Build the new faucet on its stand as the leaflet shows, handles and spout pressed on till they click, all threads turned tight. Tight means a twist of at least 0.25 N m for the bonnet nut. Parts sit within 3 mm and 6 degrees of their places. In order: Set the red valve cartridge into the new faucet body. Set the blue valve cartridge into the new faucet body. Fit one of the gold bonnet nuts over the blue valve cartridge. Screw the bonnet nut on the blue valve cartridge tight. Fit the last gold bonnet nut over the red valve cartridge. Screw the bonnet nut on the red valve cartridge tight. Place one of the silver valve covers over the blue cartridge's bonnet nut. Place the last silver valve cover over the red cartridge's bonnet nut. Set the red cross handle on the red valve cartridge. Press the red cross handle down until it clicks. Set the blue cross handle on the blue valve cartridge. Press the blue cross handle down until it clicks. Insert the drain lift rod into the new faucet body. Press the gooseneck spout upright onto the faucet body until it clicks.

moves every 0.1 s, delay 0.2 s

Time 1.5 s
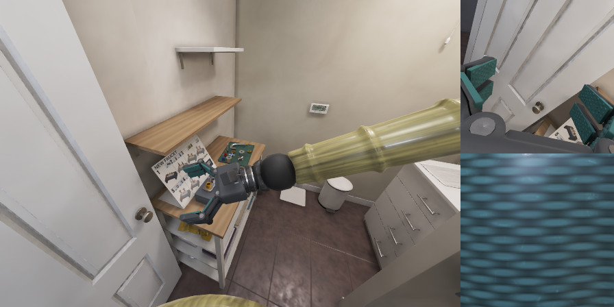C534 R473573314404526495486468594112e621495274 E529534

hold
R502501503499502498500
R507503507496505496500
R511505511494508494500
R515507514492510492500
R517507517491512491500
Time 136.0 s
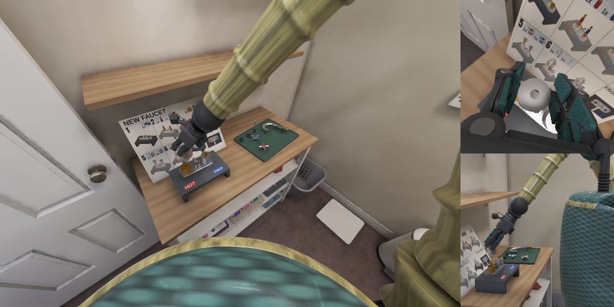C546 R453598355444577530547499589047e559467303 E503546

hold
hold
hold
R501504501
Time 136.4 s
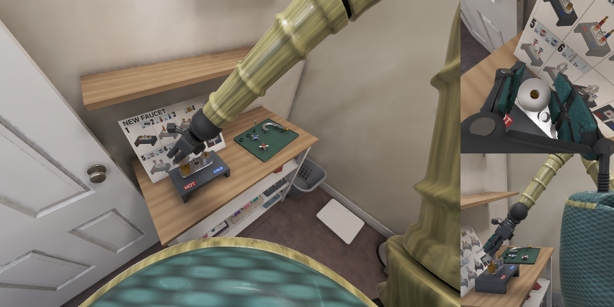C546 R450603352441576528542500591047e564474312 E503546

R501506501
R500507501
R500507500500500499500
R500510500
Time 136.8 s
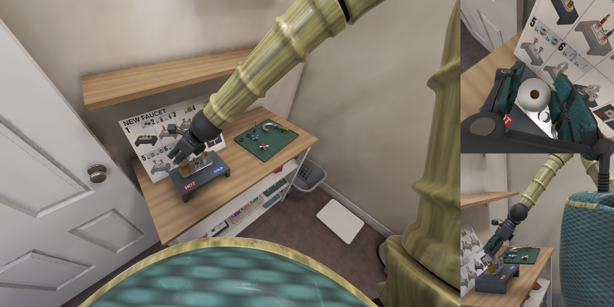C546 R450605353441576528543500590047e564476314 E503546

R500514500
R500517500
R500519500
R499518499
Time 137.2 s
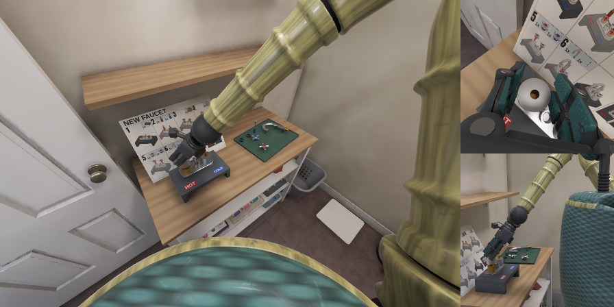C546 R451610353442577528543500590047e565481321 E503546

R499517499
R500514499
R500511499
R499506500
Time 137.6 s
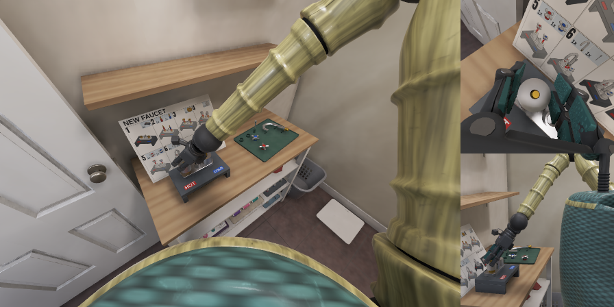C546 R450618353442577528543499590047e567490328 E503546

hold
hold
R499501500500500500510
R499501500500500500509
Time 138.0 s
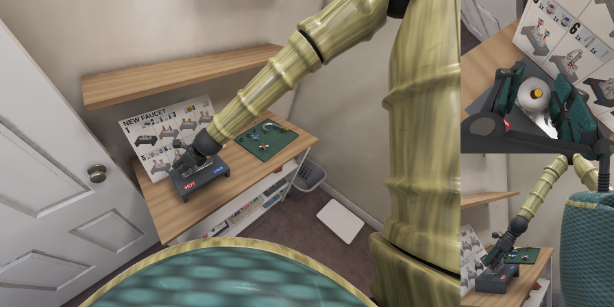C546 R450620353442576528543500590047e568492330 E503546

R500501500
hold
R500494500
R500483500
